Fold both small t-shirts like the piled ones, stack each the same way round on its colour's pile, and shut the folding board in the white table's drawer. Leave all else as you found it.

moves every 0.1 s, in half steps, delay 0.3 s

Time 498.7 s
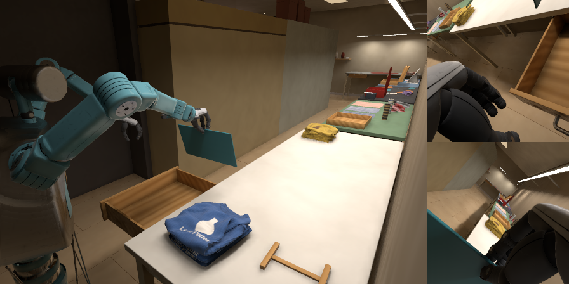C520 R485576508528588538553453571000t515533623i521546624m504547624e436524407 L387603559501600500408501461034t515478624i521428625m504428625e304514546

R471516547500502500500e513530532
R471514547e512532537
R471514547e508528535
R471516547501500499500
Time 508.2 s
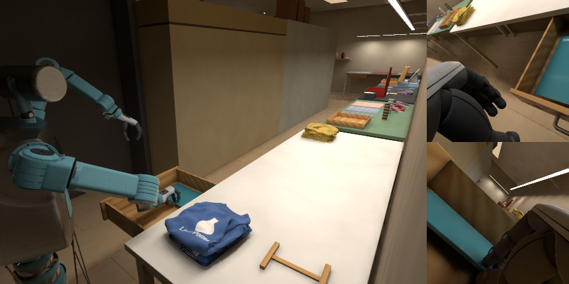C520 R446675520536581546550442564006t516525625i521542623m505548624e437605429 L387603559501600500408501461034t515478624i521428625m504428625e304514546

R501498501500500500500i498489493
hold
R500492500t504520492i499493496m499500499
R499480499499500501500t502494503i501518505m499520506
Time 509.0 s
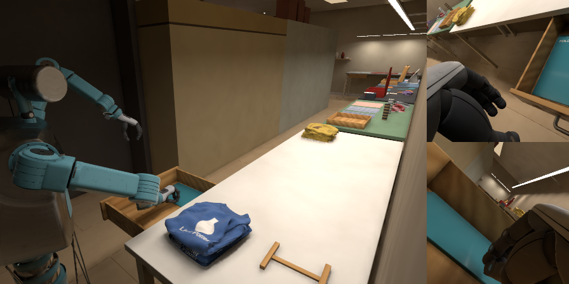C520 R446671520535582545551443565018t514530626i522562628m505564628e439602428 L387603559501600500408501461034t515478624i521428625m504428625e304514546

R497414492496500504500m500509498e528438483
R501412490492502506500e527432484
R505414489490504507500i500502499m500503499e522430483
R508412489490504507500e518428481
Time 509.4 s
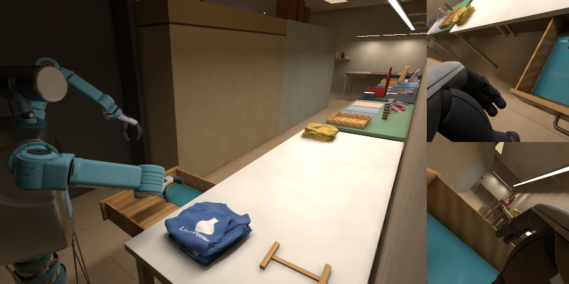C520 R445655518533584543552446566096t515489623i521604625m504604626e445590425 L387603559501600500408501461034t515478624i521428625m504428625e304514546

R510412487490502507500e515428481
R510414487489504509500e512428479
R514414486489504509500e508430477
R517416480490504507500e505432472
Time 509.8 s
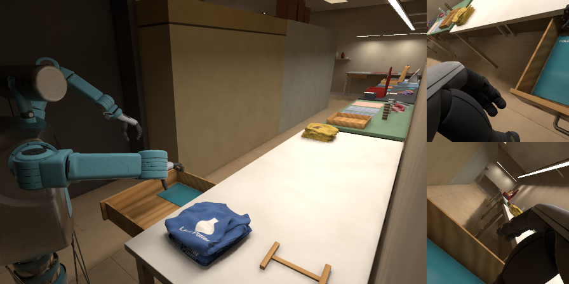C520 R446637515529589536556454569096t515488623i521602625m504606625e449575421 L387603559501600500408501461034t515478624i521428625m504428625e304514546

R525424471492504509500e504436462
R538432464490506510500
R544440457490508510500
R549446452489508509500
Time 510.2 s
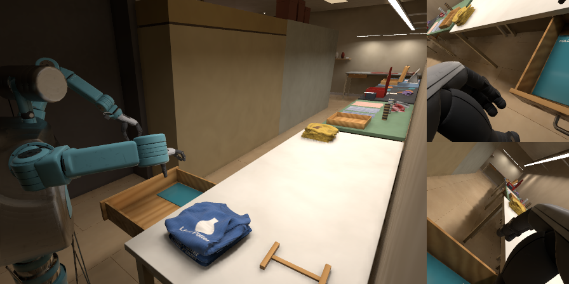C520 R450619510525593529561462570096t515488623i521601626m504606625e450561415 L387603559501600500408501461034t515478624i521428625m504428625e304514546

R551448450489508509500
R554450450490508510500e496464446
R551450450492508509500e491466449
R551450450492508509500
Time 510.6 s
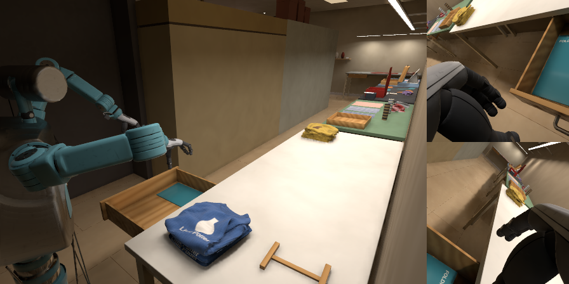C520 R460607500519596520567472569096t515488623i521601626m504606625e450552403 L387603559501600500408501461034t515478624i521428625m504428625e304514546

R549456452492506509500
R545458460493506507500
R533468468493506504500
R525476477494504503500
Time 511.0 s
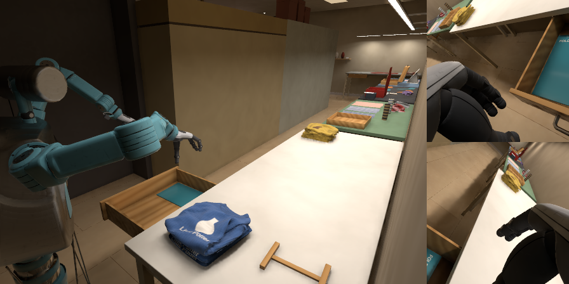C520 R470596489513598514572481567096t515488623i521601626m504606625e448547393 L387603559501600500408501461034t515478624i521428625m504428625e304514546

R517486486497502503500
R507494493
hold
hold
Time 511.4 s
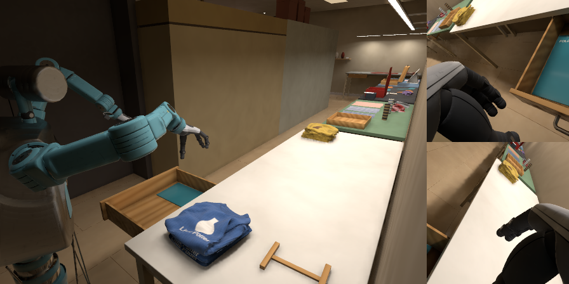C520 R476591483511599510575486565096t515488623i521601626m504606625e447545389 L387603559501600500408501461034t515478624i521428625m504428625e304514546

hold
R500500500 L496506499501502496500t500496500i500504500m500504500e492506509
L490514496503506491500e478518520
L483522495503508489500t500496500i500504500m500504500e458540538
L479530493504510484500t500496500i500504500m500504500
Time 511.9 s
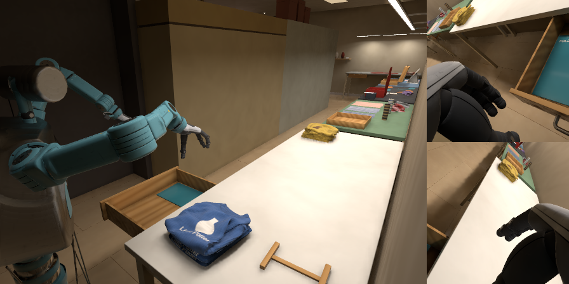C520 R476591483511599510575486565096t515488623i521601626m504606625e447545389 L387603559502600500408502461034t515477624i521428625m504428625e303515546

L474536492504514479500i500504500m500504500
L472540489505516474500t499496500i500504500m500504500
L470542488507516473500t499496500i500504500m500504500
L469542489508516474500i500504500m500504500
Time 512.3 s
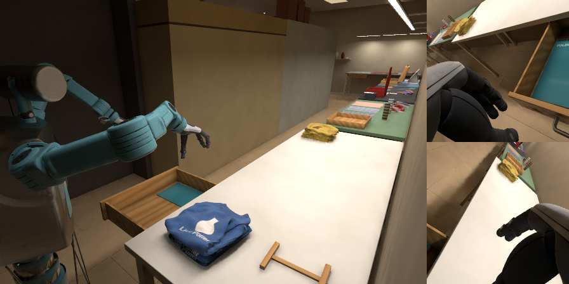C520 R476591483510599510575486565096t515488623i521601626m504606625e447545389 L384608558512599502406512468023t516472624i521434625m504434625e291528556

L469544489507516476500t500496500i500504500m500504500
L467548488505516474500t500496500i500504500m500504500
L470550485505518474500t500496500i500504500m500504500
L471550481505518474500t500496500i500505500m500504500e424642452
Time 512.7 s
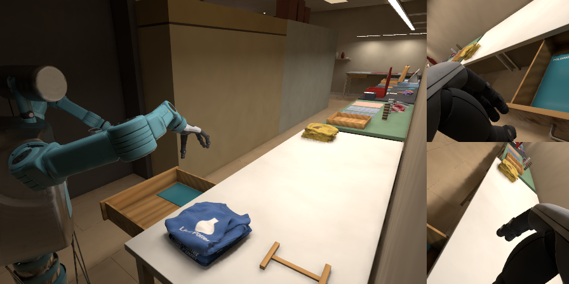C520 R476591483510599510575486565096t515488623i521601626m504606625e447545389 L378617555531595504407531480014t515468624i521439625m504439625e272555562

L473550482505516474500t500496500i500505500m500504500e438614446
L471554484504516476500t500496500i500505500m500504500
L477554478500520477500t500496500i500505500m500504500
L478556474495522479500t500496500m500504500
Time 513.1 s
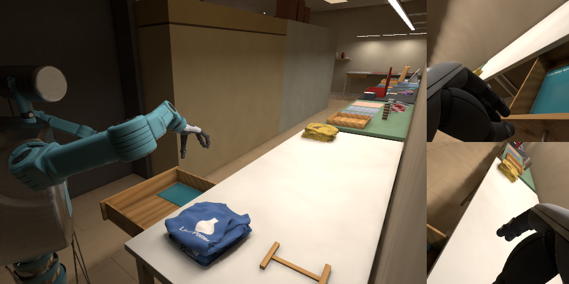C520 R476591483510599510575486565096t515488623i521601626m504606625e447546389 L372627552549587502413549493005t515464624i521444625m504444625e257582553

L480558472495522479500t500499500i500501500m501500500
L480562469497522480500t501491497i499507497m501503499
L480564466497524480500t502480492i499514494m501506497
L482562466495524479500t503477490i499516493m500508497
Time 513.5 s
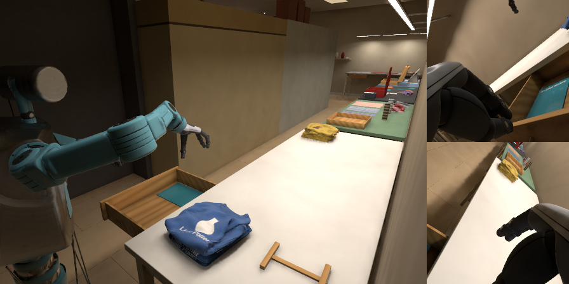C520 R476591483511599510575486565096t515488623i521601626m504606625e447545389 L368639546563578494423563505000t515460625i521448626m504448625e253591548

L482558469495522479500t502487495i499510496m500503499
L484554471497522480500t501496498i500504498m499500500
L490550473495522482500t502500499i503503499m500499500
L498546476497522483500i501502499
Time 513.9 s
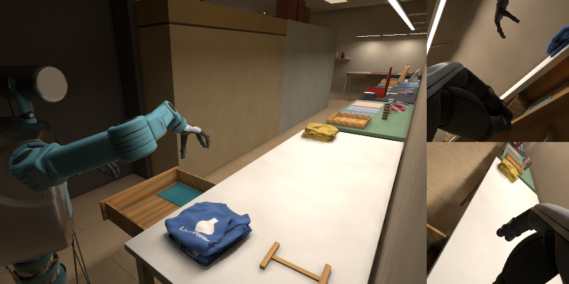C520 R476591483511599510575486565096t515488623i521601626m504606625e447545389 L364653538573565479437576516000t513457623i518449625m504451624e256602545

L514548471496518487500t501499499
L529550467496514493500
L538544470497510494500i500502500
L539532477499508496500
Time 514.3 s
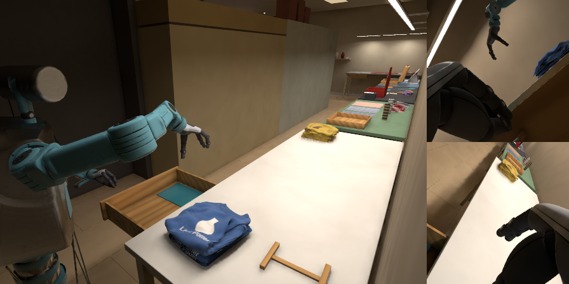C520 R476591483511599510575486565096t515488623i521601626m504606625e447545389 L363662533577555467449583522000t514459623i521449625m504450624e263615541

L532522484499508496500
L524516490
L513508496499502499500
L504502499
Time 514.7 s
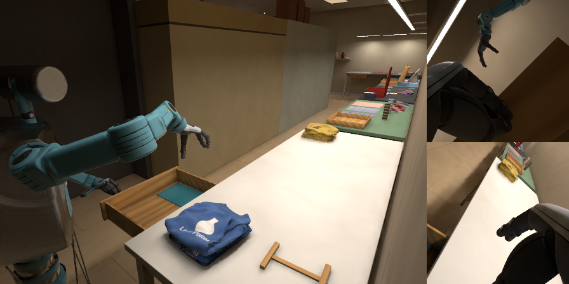C520 R476591483511599510575486565096t515488623i521601626m504606625e447545389 L370670526576551460455586524000t515459623i522449626m504450624e273624539

hold
Lt501497500
hold
hold
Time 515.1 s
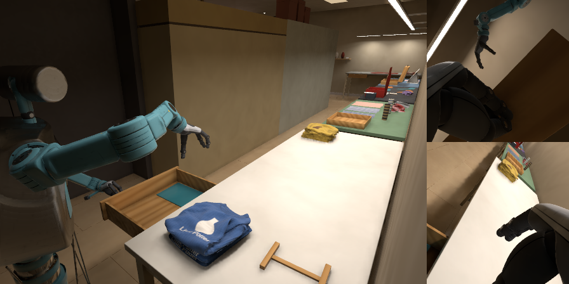C520 R476591483511599510575486565096t515488623i521601626m504606625e447545389 L373672525576550458456587524000t515459624i522449626m504450624e275626538

L499500501
L497500500
hold
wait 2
L501500499
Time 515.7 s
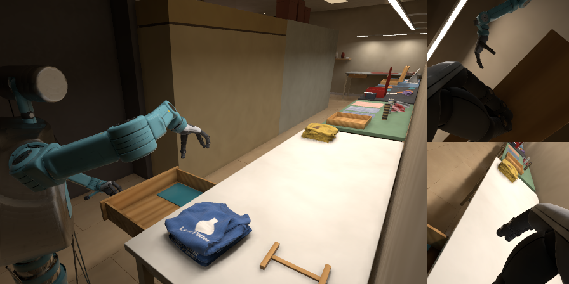C520 R476591483511599510575486565096t515488623i521601626m504606625e447545389 L372672525576550458456587524000t515458624i522449626m504450624e275625538

L506500497
L508500494
L511500491
L514500488
L517500486
L518500484
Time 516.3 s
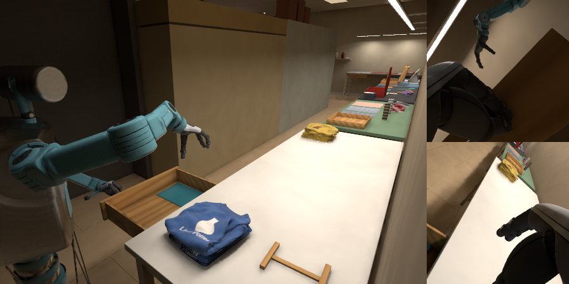C520 R476591483511599510575486565096t515488623i521601626m504606625e447545389 L374672524576550458456587524000t515458624i522449626m504450624e276626538

L519500483
L525500480
L532502473i500499500
L539504468t501496498
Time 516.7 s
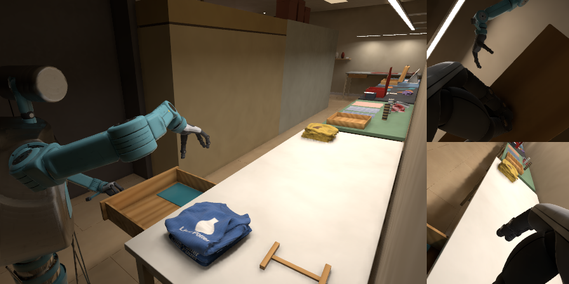C520 R476591483511599510575486565096t515488623i521601626m504606625e447545389 L377671522576550458456587524000t514460624i521452625m504450624e277627537

L540504467
L542504465i501496501
L545504462
L546502461t502496499
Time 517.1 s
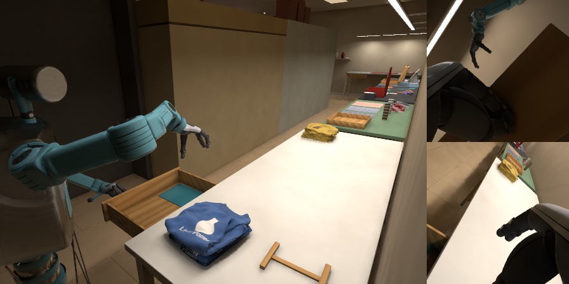C520 R476591483511599510575486565096t515488623i521601626m504606625e447545389 L382671518576550458456587524000t513461624i521454624m504450624e280630536

L546502461
L546502461
L546504461
L546504461t501497499i501495502m500499501
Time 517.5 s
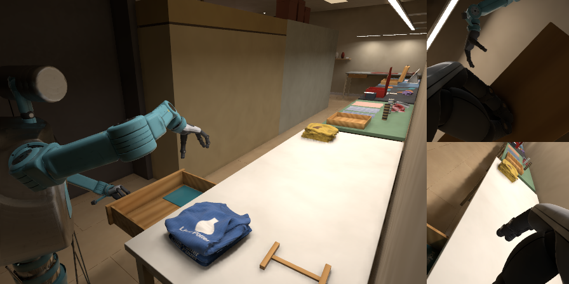C520 R476591483511599510575486565096t515488623i521601626m504606625e447545389 L390671511576550458456587524000t513461624i521454623m504450624e285633533

L546502461
L546502461
L546502461
L547502460
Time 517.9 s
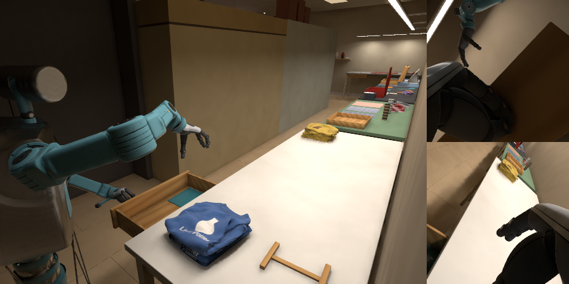C520 R476591483511599510575486565096t515488623i521601626m504606625e447545389 L398671505576550458456587524000t513462624i521454623m504450624e291636531

L549502461
L547502462
L546502461
L546502461500500500500
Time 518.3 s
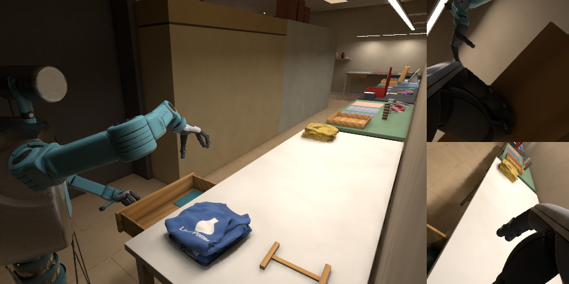C520 R476591483511599510575486565096t515488623i521601626m504606625e447545389 L406671498576550458456587524000t513462624i521454623m504451624e298638527

L547502462t501497499
L547502462i501494503
L547504462
L547502462i501494502
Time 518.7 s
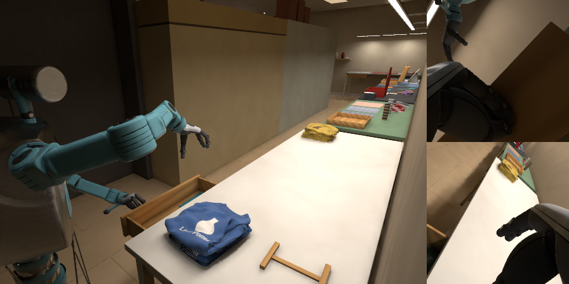C520 R476591483511599510575486565096t515488623i521601626m504606625e447545389 L414671491576550458456587524000t513462624i521454623m504451624e306640524

L546502464t501497499
L546502464
L546502464
L546502464
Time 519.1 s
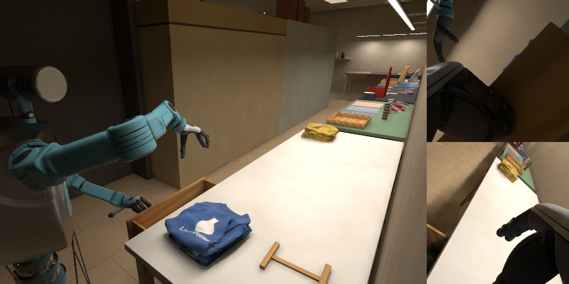C520 R476591483511599510575486565096t515488623i521601626m504606625e447545389 L422671485576550458456587524000t513462624i521455623m504451624e314641519

L543502464
L540502467
L539502468
L535502472i502494503
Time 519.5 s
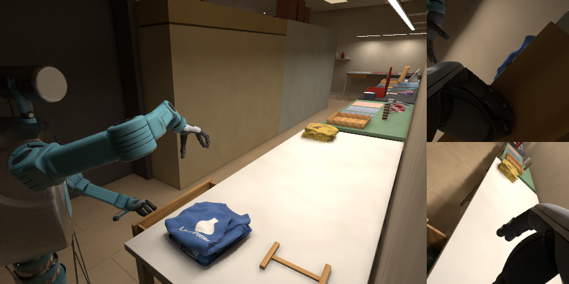C520 R476591483511599510575486565096t515488623i521601626m504606625e447545389 L430671478576550458456587524000t513462623i521454623m504451624e322641514

L531502477
L524502481t501498499
L518502484
Li501493502
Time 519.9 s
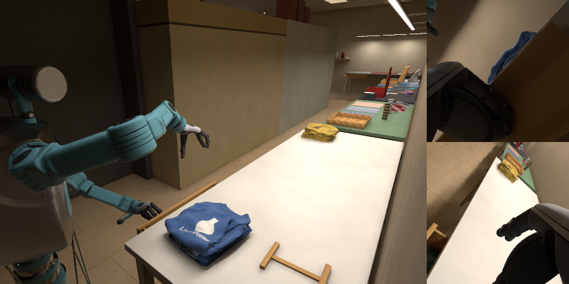C520 R476591483511599510575486565096t515488623i521601626m504606625e447545389 L436671473576550458456587524000t513462623i522454623m504451624e328640510

hold
hold
hold
L511502491
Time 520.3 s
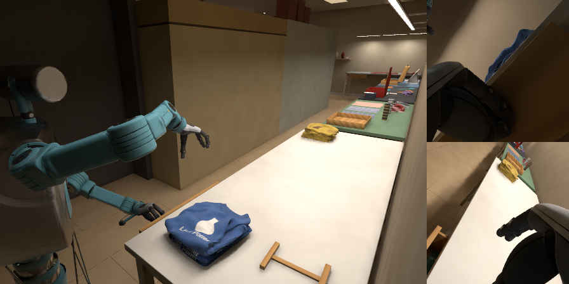C520 R476591483511599510575486565096t515488623i521601626m504606625e447545389 L438671472576550458456587524000t513462623i522454623m504451624e330640509

L514502488
L518502484
L522502483i501494503
L526502478
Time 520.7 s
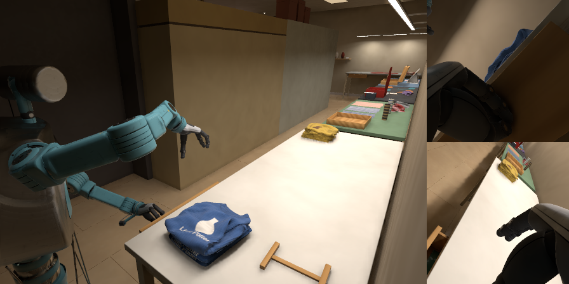C520 R476591483511599510575486565096t515488623i521601626m504606625e447545389 L439672471576550458456587524000t513462623i522454622m504451624e330639508

L528502477t501497499e536484482
L528502477e538482484
L526502478e536484482
L525502480e534486482
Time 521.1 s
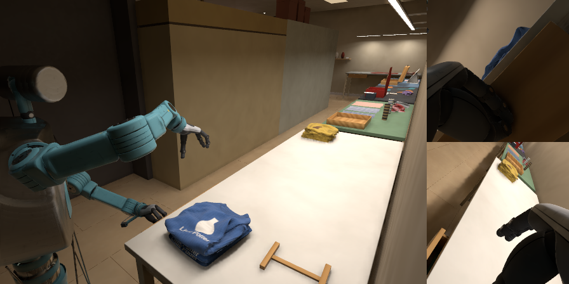C520 R476591483511599510575486565096t515488623i521601626m504606625e447545389 L443672468576550458456587524000t513462623i522454623m504451624e335638506

L525502480
L524502481
L522502483
L520502486
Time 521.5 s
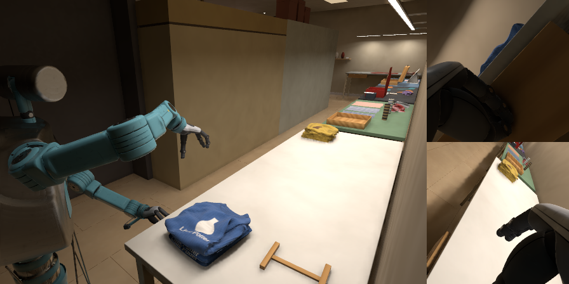C520 R476591483511599510575486565096t515488623i521601626m504606625e447545389 L447672465576550458456587524000t513462623i522454623m504451624e340635504

L517500486
L515500487e524484492
L515500487e525484494
L514502488t501497499
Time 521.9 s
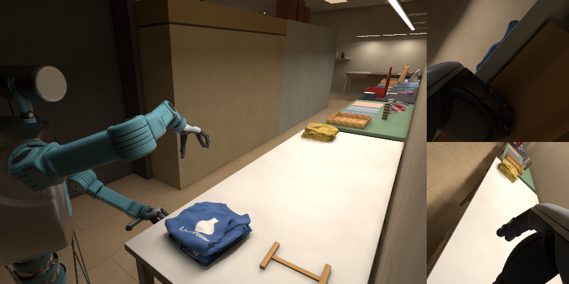C520 R476591483511599510575486565096t515488623i521601626m504606625e447545389 L449672463576550458456587524000t513462623i522454623m504451624e344633501

L514502488t501497499i502492503
hold
Lt501497499
hold
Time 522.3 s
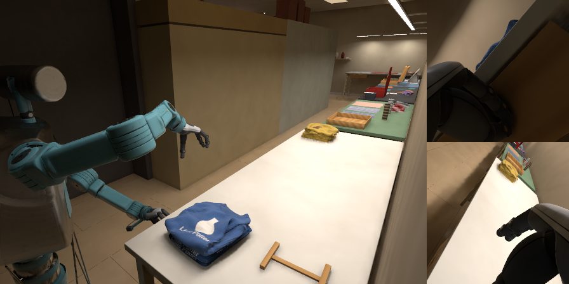C520 R475591483511599510575486565096t515488623i521601626m504606625e447545389 L450671462576550458457587524000t512463623i521456622m504453623e346632501

Li502491504
Lt501498500
L507502496t500511503i504481507m499487505
L496500501501500501500t500533503i505459507m499459506
L485496510501498501500t499545499i504442503m499447503e472512532
L475488515500498500500t501541495i502445500m500451501e464514546
L466480518t502524495i500450493m501462497e454514550
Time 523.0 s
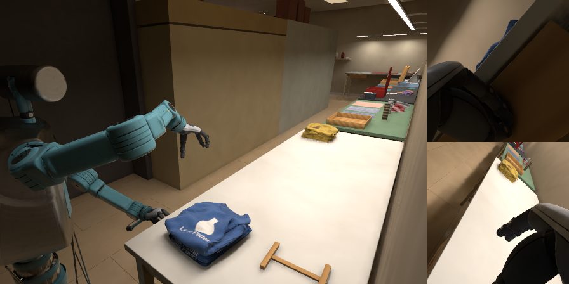C520 R476591483511599510575486565096t515488623i521601626m504606625e447545389 L449672463576550458456587524002t512469625i522454623m504450624e344633503

L459482522500498500500i499454486m501472494e446514548
L451488533t503503500i496472487m501488497e437512548
L446488539500498503500t501500500i498495497m500500501e436510546
L450482541500498503500t500499501i499507503m500506502e437506545
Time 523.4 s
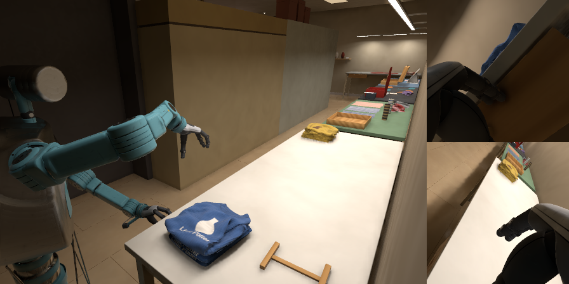C520 R476591483511599510575486565096t515488623i521601626m504606625e447545389 L443670468576551459455586524096t513513622i524398625m504395626e334636514

L454474536501496504500i501510504m500506501
L460466533504492510500
L461462529506488517500m500501500
L464456529505488518500
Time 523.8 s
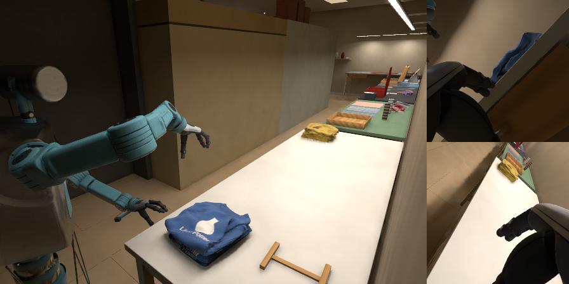C520 R476591483510599510575486565096t515488623i521601626m504606625e447545389 L432667476576553462453585524096t515514622i521392623m505391625e320638523

L467452529505488515500t501499501i500497499
L467452529505488515500
L467452529505488515500
L467452529506490514500
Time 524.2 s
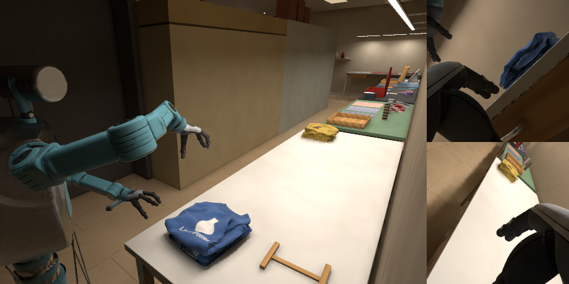C520 R476591483511599510575486565096t515488623i521601626m504606625e447545389 L423658483572563470441578523096t514513623i521398625m505393625e308637530

L468452527506490514500
L468452527506488517500
L468454527505488515500
L471458525504490513500
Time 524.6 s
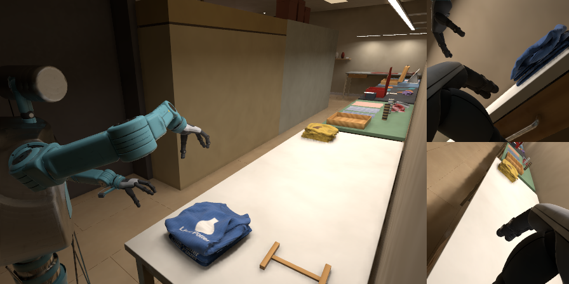C520 R476591483511599510575486565096t515488623i521601626m504606625e447545389 L416648489566572479431569521096t515512623i521396625m505393625e301635534

L474466522504492513500
L482472516503494508500
L487482510503496506500
L494490506
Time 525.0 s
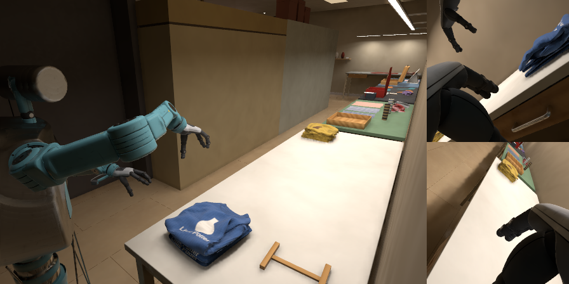C520 R476591483511599510575486565096t515488623i521601626m504606625e447545389 L409639495559579486422561517096t515512623i521396625m505393625e298632538

hold
hold
hold
hold
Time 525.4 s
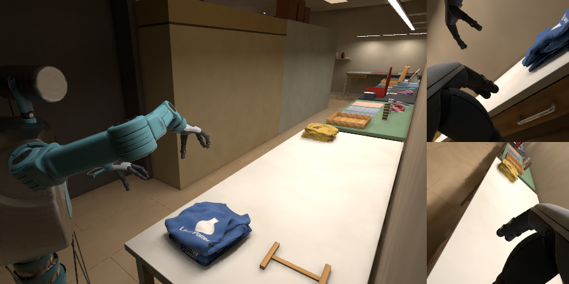C520 R476591483511599510575486565096t515488623i521601626m504606625e447545389 L406636497557582489420558516096t515512623i521396625m505393625e298631539

hold
hold
hold
hold
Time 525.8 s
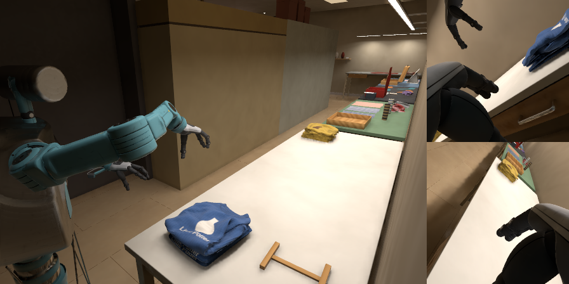C520 R476591483511599510575486565096t515488623i521601626m504606625e447545389 L406636497557582489420558516096t515512623i521396625m505393625e298631539

hold
hold
hold
hold
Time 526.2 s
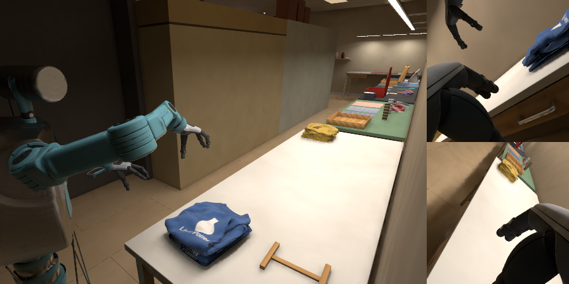C520 R476591483511599510575486565096t515488623i521601626m504606625e447545389 L406636497557582489420558516096t515512623i521396625m505393625e298631539

done
